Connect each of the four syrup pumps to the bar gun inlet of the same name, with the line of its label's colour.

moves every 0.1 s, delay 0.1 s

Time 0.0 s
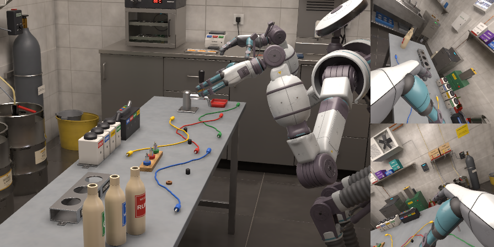C516 R564617951450552431416490553119t521486652i530630654m506630655e663692999 L528612769429539558552473581119t521513652i530370654m506370654e626687734

hold
Ri499500500m500498500
Ri497500500m500476498
Ri494500500m501446482
Ri493500499m502433454
Rm502451448
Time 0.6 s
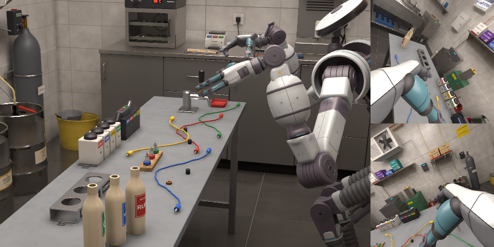C516 R564617951450552431416490553095t521486652i524628654m507576635e663692999 L528612769429539558552473581119t521513652i530370654m506370654e626687734

Rm502478462
hold
Rm501498492
Rm500500494
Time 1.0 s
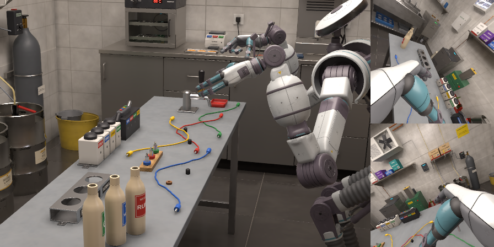C516 R564617951450552431416490553083t521486652i522625654m509554597e663692999 L528612769429539558552473581119t521513652i530370654m506370654e626687734

Li499500500m500502500
Li497500500m500524498
Li494500500m500554482
Li493500499m502567454
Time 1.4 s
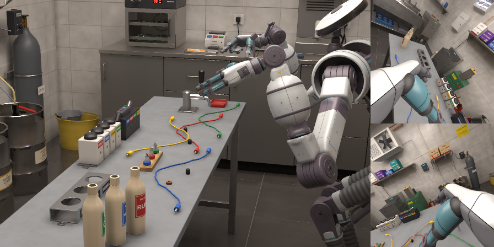C516 R564617951450552431416490553083t521486652i522625654m508554593e663692999 L528612769429539558552473581109t521514652i527370653m505397651e626687734

Lm503549448
Lm502521462
hold
Lm500502492
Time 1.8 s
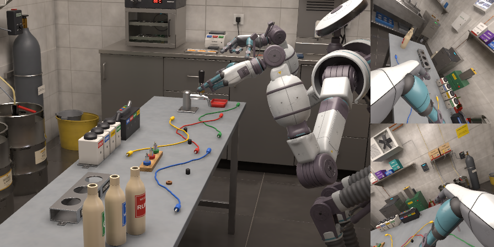C516 R564617951450552431416490553083t521486652i522625654m508554593e663692999 L528612769429539558552473581083t521514652i522374654m508445598e626687734

Ri499499500 Li499501500m500501495
R500501500t500503501i499496500 L500501500t500497501i499504500
Rt500507501i500493500 Lt500493501i500507500
R500501500t500510501i500493499 L500502500t500490501i500507499
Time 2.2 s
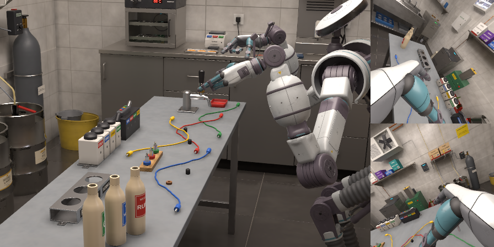C516 R564617951450552431416490553077t522489653i521619656m508554593e664692999 L528612769429539558552473581077t522511653i521381656m508446594e626687734

R500501500t500511501i500493499 L500501500t500489501i500507499
Rt500510500i500493499 Lt500490500i500507499
Rt500510500i500492500 Lt500490500i500508500
Rt500511500i500490496 Lt500489500i500510496
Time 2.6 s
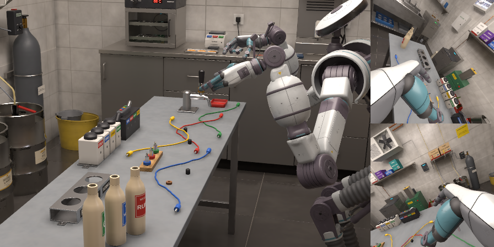C516 R564618951450552431416490553059t522503653i522609655m508554593e664692999 L528612769429539558552473581058t522497653i522391655m508446594e626688734

Rt500510499i501489491 Lt500490499i501511491
R500499500t500510493i502490485 Lt500490493i502510485
R500496500t502510486i503491484e501495501 L500496500t502490486i503509484e496499503
R501490500t502510483i502491490e502489502 L501490500t502490483i502509490e493495506
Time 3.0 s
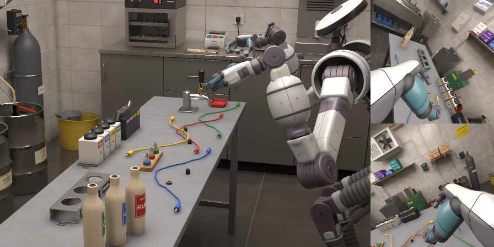C516 R564617951450552431416490553037t522517647i524594640m508554593e664691999 L528612769429539558552473581037t522483647i524406640m508446594e625687735

R501483500t502506487i501496496e504482502 L501483500t502494487i501504496e492489507
R501478500t500506492i500497499e503476501 L501478500500500500500t500494492i500503499e492484507
R500473500t500505497i500497500e502473502 L500474500t500495497i500503500e490480506
R500472500e500471502 L500472500e489477504
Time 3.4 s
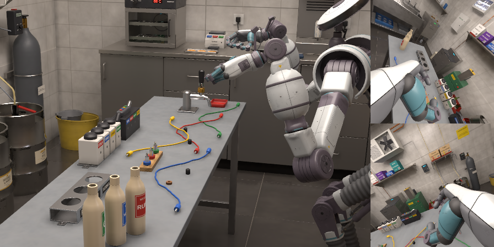C516 R564608951450552431416490553026t524525634i525588635m508554593e665681999 L529602769428538558552473581025t524475634i525411635m508446594e621681738

R500473500e500473502 L500473500500500500500i500502500e491477503
R500476500500500501500t500501500e502476501 L500476500t500499500e493480504
R500478499i500499499e502478500 L500479500i500501500m500500499e494482504
R500480500t500503499i500497499m500500499e502479500 L500480500t500498499i500503499m500500498e496483504
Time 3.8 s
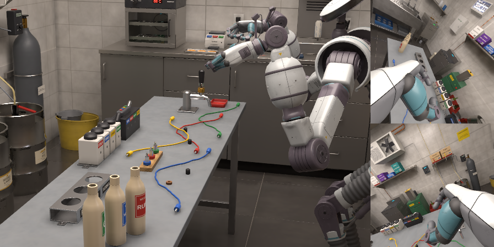C516 R564597951449551431416489553023t524527634i525587635m508554593e665671999 L528592769428538558552473581022t524473633i525413635m508446593e618672739

R500479500t501505498i501495498m500499496e502478500 L500479500t501495498i501505498m501501496e496482504
R500479500t500502500i500501500m500500501e503477500 L500479500t500498500i500499500m500500501e495482505
R500479500e503477500 L500479500m500500502e495482505
R500480500e503478499 L500480500m500499502e496483505
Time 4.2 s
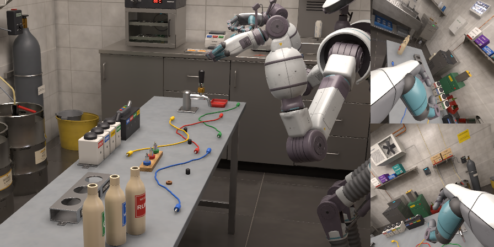C516 R564588951449551431416489553019t524531633i525585635m508554592e666661999 L529583769428538558552473581019t524470633i525414635m508446593e616664741

R500480500e503478499 L500479500e496482506
R500479500e504477499 L500479501e495482507
R500479500e505476500 L500479501e495482508
R500482500e507478499 L499481500e495484510
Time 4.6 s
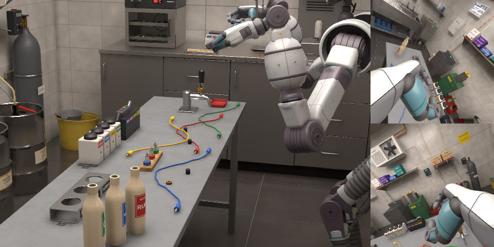C516 R564579951449551431416489553020t524530633i525587635m508554593e668651999 L529574769428538558552473581020t524470633i525413635m509446593e613656744

R500487501e510481497 L499486500e498488512
R499494501500500499500e509488497 L499493500e498494512
R499500501 L499499501e497499509
Le497501504
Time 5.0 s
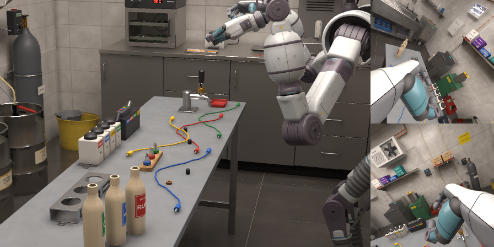C516 R564576951450552431416490553020t524530633i525587635m508554593e671646999 L528570769428539558552473581020t524470633i525413635m509446593e612653748

hold
L500498500500500500500
hold
hold
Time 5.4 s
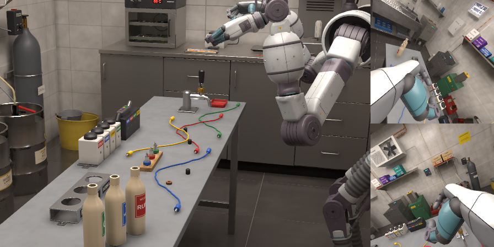C516 R564576951450552431416490553020t524530633i525587635m508554593e671646999 L528571769429539558552473581020t524470633i525413635m509446593e612653748

B500501500
R500500500 B500503500
L500499499 B499505500
B498507500
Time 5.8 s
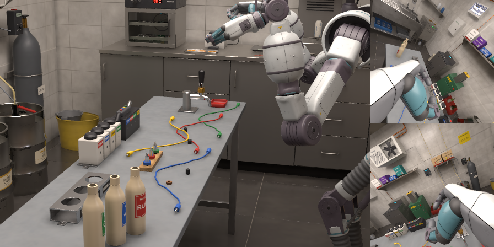C516 R564576950450552431416490553020t524530633i525587635m508554593e671646999 L528570769429539558552473581020t524470633i525413635m509446593e611653747

B498509500
B498511500
B498513500
B498515500
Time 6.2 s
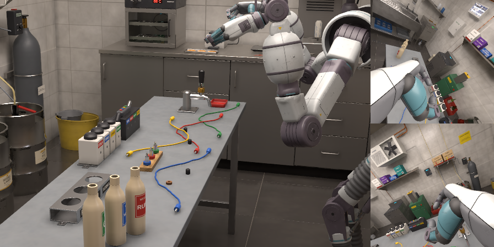C516 R563576946450552431416490553020t524530633i525587635m508554593e669646999 L527570764429539558552473581020t524470633i525413635m509446593e610653743

B498517500
B497519501
B496520501
B496522500
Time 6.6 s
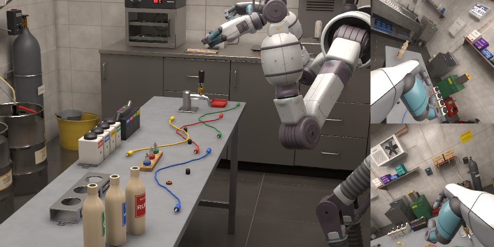C516 R560576938450552430416490553020t524530633i525587635m508554593e667646994 L524570756428539558551473581020t524470633i525413635m509446593e608653735

B496524500
B496525500
B496526500
B495528500
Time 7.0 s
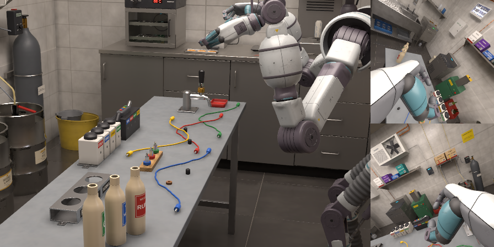C516 R557576928450552431416490553020t524530633i525587635m508554593e664646984 L521570746428539558551473581020t524470633i525413635m509446593e605653725

B495530501
B495531501
B495532500
B494534500
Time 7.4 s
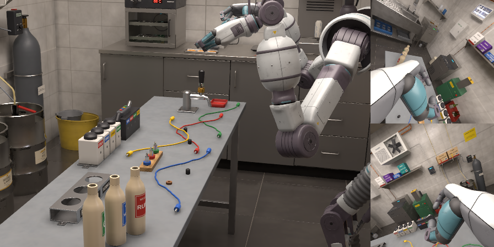C516 R553576915450552430416490553020t524530633i525587635m508554593e659646971 L517570733428539558551473581020t524470633i525413635m509446593e601653712

B494535500
B494536501
B494537501
B493538501
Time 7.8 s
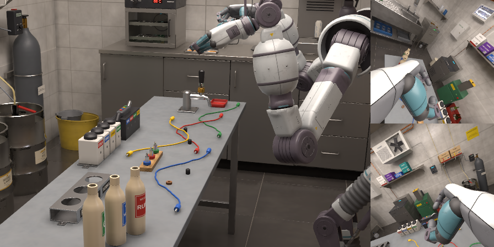C516 R548576900450552430416490553020t524530633i525587635m508554593e655646956 L513570718428539558551473582020t524470633i525413635m509446593e597653697

B493538500
B493539500
B494540500
B494540500
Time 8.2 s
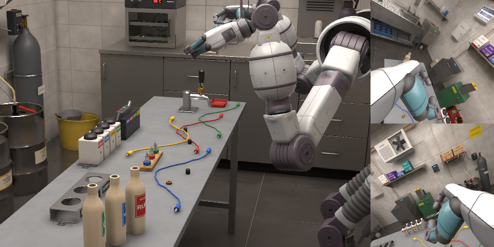C516 R543576883450552430416490553020t524530633i525587635m508554593e650646940 L508570702428539558551473582020t524470633i525413635m509446593e592653681

B493541501
B493541501
B493542501
B493542500
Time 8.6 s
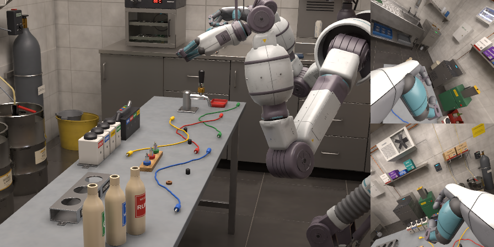C516 R538576866450552430416490553020t524530633i525587635m508554593e644646923 L503570684428539558551473582020t524470633i525413635m509446593e587653664

B493542500
B493542500
B493541501
B493541501
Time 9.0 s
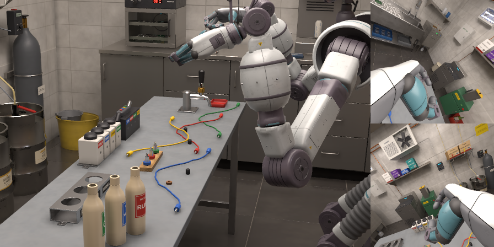C516 R532576849450552430416490553020t524530633i525587635m508554593e639646906 L498570667428539558551473582020t524470633i525413635m509446593e582653646

B493541501
B493541500
B493541500
B493540500
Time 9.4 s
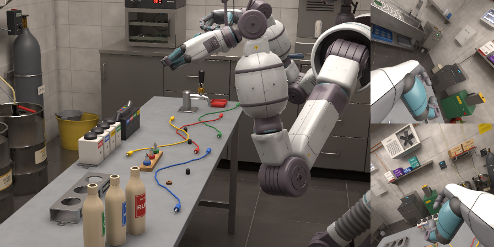C516 R527576831451552430415490552020t524530633i525587635m508554593e634646889 L493570649428539558551473582020t524470633i525413635m509446593e577653629

B493539501
B494538501
B494537500
B494537500
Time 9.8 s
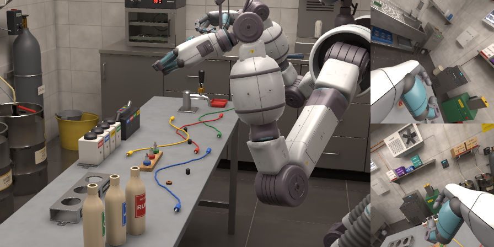C516 R523576815451552430415490552020t524530633i525587635m508554593e629646873 L488570633428539557551473582020t524470633i525413635m509446593e572653613

B494536500
B494535501
B494533501
B495532500
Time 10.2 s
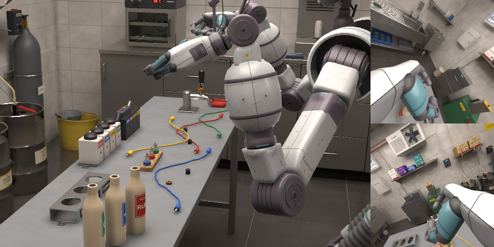C516 R518576800451552430415490552020t524530633i525587635m508554593e624646858 L484570618428539557550473582020t524470633i525413635m509446593e568653598

B495531500
B495529500
B495528501
B496527500
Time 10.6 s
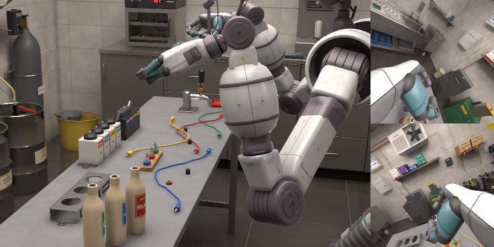C516 R514576788451552430415490552020t524530633i525587635m508554593e620646846 L481570606428539557550473582020t524470633i525413635m509446593e565653586

B496525500
B496523500
B496521501
B497520500
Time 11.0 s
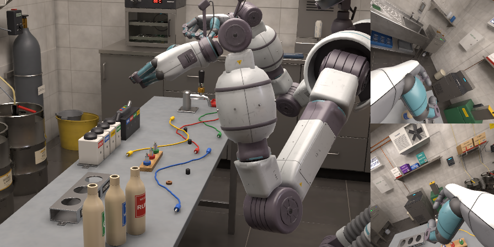C516 R511576778451552430415490552020t524530633i525587635m508554593e617646836 L478570596428539557550473582020t524470633i525413635m509446593e562653576

B497518500
B497517500
B497515500
B498513500
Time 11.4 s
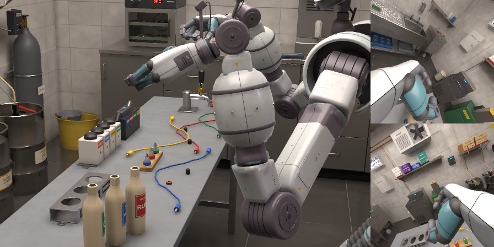C516 R509576771451552430415490552020t524530633i525587635m508554593e615646829 L476570589428539557550473582020t524470633i525413635m509446593e560653569

B498510500
R500500501 B499508501
B499507500
B499505500
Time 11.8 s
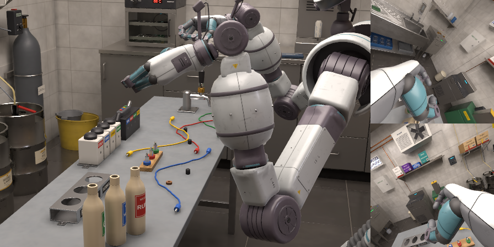C516 R508576767451552430415490552020t524530633i525587635m508554593e614646825 L475570585428539557550473582020t524470633i525413635m509446593e559653565

hold
hold
hold
hold
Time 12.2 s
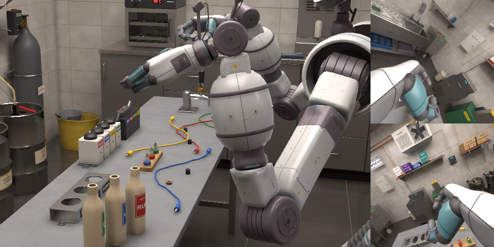C516 R508576767451552430415490552020t524530633i525587635m508554593e614646825 L475570585428539557550473582020t524470633i525413635m509446593e559653565

hold
hold
hold
hold
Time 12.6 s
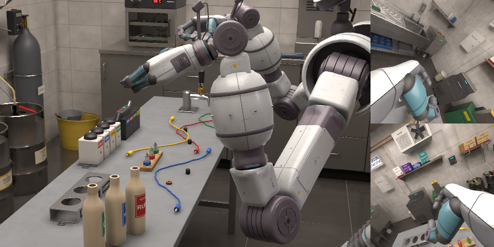C516 R508576767451552430415490552020t524530633i525587635m508554593e614646825 L475570584428539557550473582020t524470633i525413635m509446593e559653565

hold
R494513506501500499500
R488527511502500498500
R483538516503499497500
R481542519504499497500
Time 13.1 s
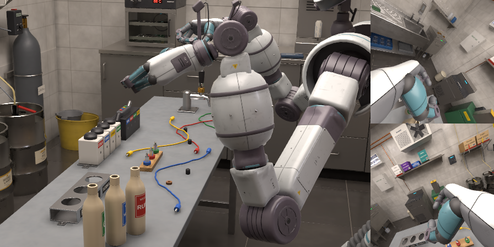C516 R505583770452554431415491551020t524530633i525587635m508554593e618649824 L475570585428539557550473582020t524470633i525413635m509446593e559653565

R480545519504500497500
R480545519504500497500
R480545519504500496500
R480544519504500496500
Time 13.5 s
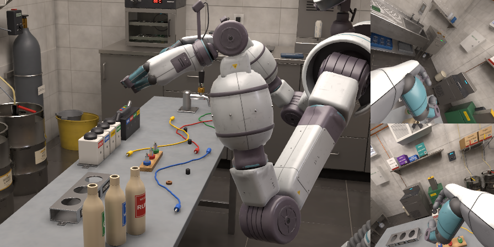C516 R496602778456560434414492550020t524530633i525587635m508554593e623654823 L475570585428539557550473582020t524470633i525413635m509446593e559653565

R480545519504500496500
R480545519505500496500
R480544519505500496500
R480544519504500496500
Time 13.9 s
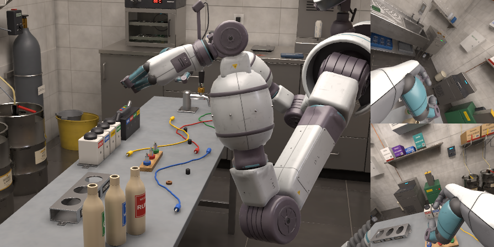C516 R488622786460567437413494548020t524530633i525587635m508554593e625656822 L475570585428539557550473582020t524470633i525413635m509446593e559653565

R480544519504500497500
R480545519505500497500
R480544519505500496500
R480544519505500496500
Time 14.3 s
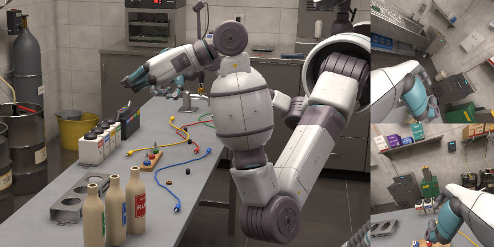C516 R480641794465573441412496547020t524530633i525587635m508554593e623657820 L475570585428539557550473582020t524470633i525413635m509446593e559653565

R479544519505500496500
R479545518504500496500
R480544519504500497500
R480544519504500497500
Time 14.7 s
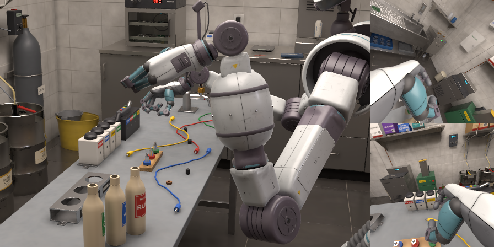C516 R471660802470578445411498546020t524530633i525587635m508554593e619658817 L475570585428539557550473582020t524470633i525413635m509446593e559653565

R480544519504500497500
R480543518505501497500
R483538515504501497500
R486528512503500498500
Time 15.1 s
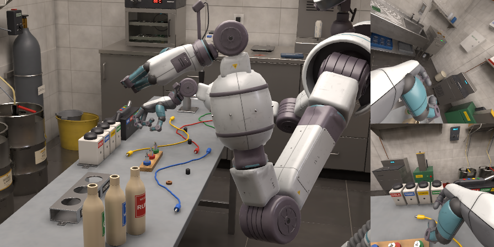C516 R463679810474582449411500545020t524530633i525587635m508554593e612657814 L475570585428539557550473582020t524470633i525413635m509446593e559653565

R493515507
R498505502
R500500501501501500500
R500499500
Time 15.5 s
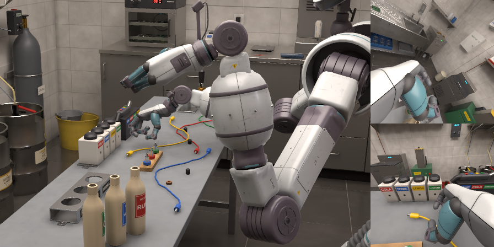C516 R460685813475583451411500545020t524530633i525587635m508554593e610657813 L475570585428539557550473582020t524470633i525413635m509446593e559653565

hold
hold
R495504491
R489508482
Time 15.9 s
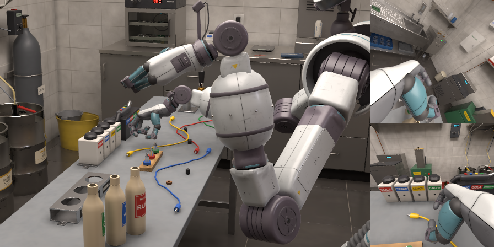C516 R460685812475584451411500546020t524530633i525587635m508554593e609657812 L475570585428539557550473582020t524470633i525413635m509446593e559653565

R485511476e489502489
R484510476
R486510479
R489512482
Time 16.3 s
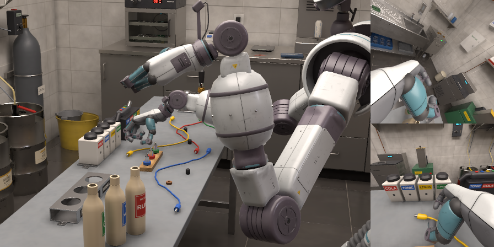C516 R454690802475584451411501546020t524530633i525587635m508554593e604658807 L475570584428539557550473582020t524470633i525413635m509446593e559653565

R492511488
R495512492
R498513495
R499513497
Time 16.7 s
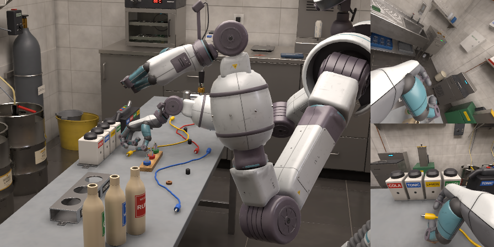C516 R451695798475584451411501546020t524530633i525587635m508554593e602660803 L475570585428539557550473582020t524470633i525413635m509446593e559653565

R500508499
hold
R500500500
hold
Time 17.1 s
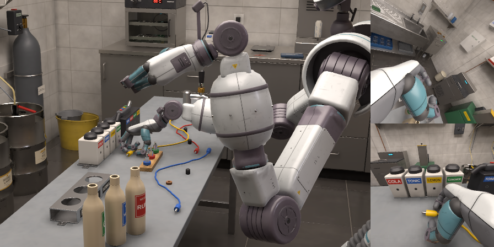C516 R451697797475584451411500546020t524530633i525587635m508554593e602660803 L475570585428539557550473582020t524470633i525413635m509446593e559653565

hold
R500502500
R500503500
hold
hold
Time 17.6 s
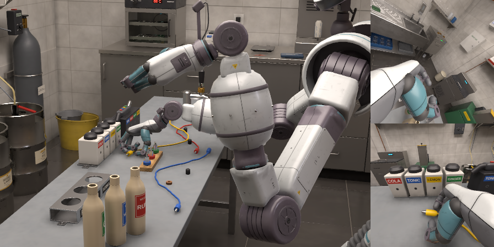C516 R451698797475584451411500546020t524530633i525587635m508554593e602660802 L475570585428539557550473582020t524470633i525413635m509446593e559653565

hold
R500502500t500499500
R500503500
hold
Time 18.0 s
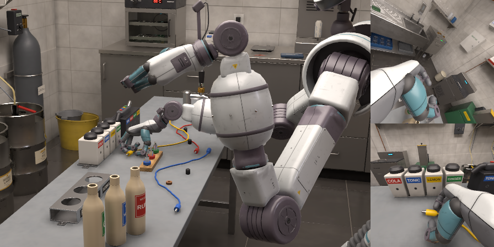C516 R451698797475584451411500546020t525530633i525587635m508554593e602660802 L475570585428539557550473582020t524470633i525413635m509446593e559653565

hold
R500502500499500501500t499501500i500499500
Rt499504500i500496500
R500502500499500501500
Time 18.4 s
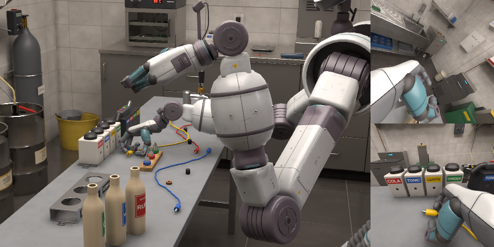C516 R451698797475583450411500546019t525531633i525585635m508554593e602661802 L475570585428539557550473582020t524470633i525413635m509446593e559653565

Ri501496501
Rt500503501i501496501
Ri501495500
Ri500495500
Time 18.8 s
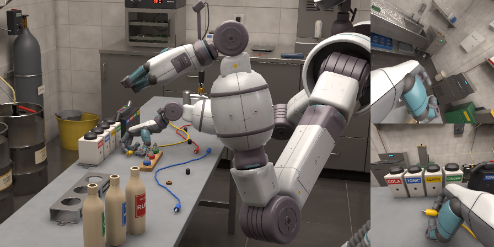C516 R451698797474583450411500546012t525535633i526580636m508554593e602661802 L475570585428539557550473582020t524470633i525413635m509446593e559653565

Rt499503500i500495500
Rt499503500i499500500
Rt499503500i500501500
Rt499503500
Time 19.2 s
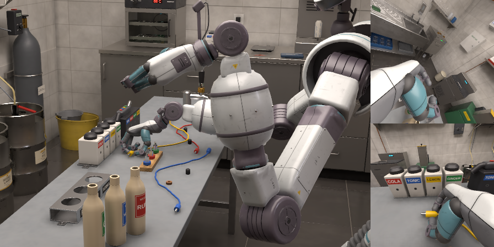C516 R451698797474583450411500546008t525537633i526578636m508554593e602661802 L475570585428539557550473582020t524470633i525413635m509446593e559653565

R500501500t499503500
R500497500t499504500
R500492500t499504500
R499484500
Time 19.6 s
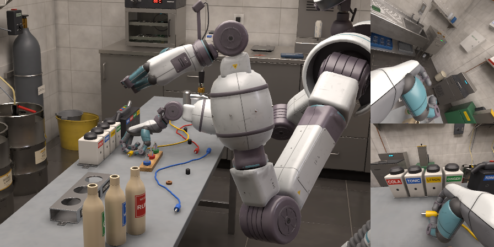C516 R451697797474583450411500546005t524541633i526578636m508554593e602661803 L475570585428539557550473582020t524470633i525413635m509446593e559653565

R500479500t500503500
R500476500t500503500
R500477500
R500485500t500503500
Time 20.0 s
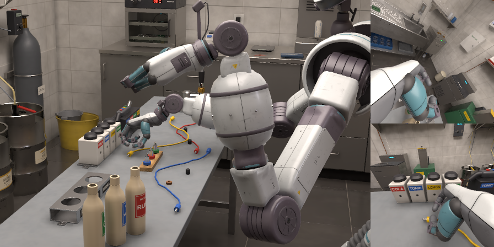C516 R451688797474583450411500546002t524545633i526578636m508554593e602659804 L475570585428539557550473582020t524470633i525413635m509446593e559653565

R500495500t500503500
Rt500503500
Rt500503500
Rt500503500
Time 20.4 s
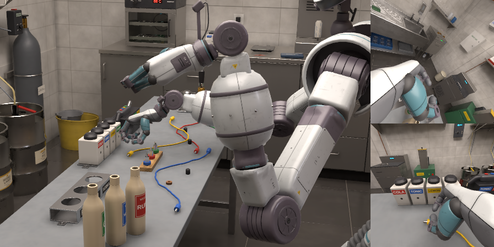C516 R451686797474583450411500546000t524548633i526578636m508554593e602658805 L475570585428539557550473582020t524470633i525413635m509446593e559653565

Rt500503500
R500500500t500503500
Rt501505496i501492496m500500498
Rt500499500i500499500m500500499
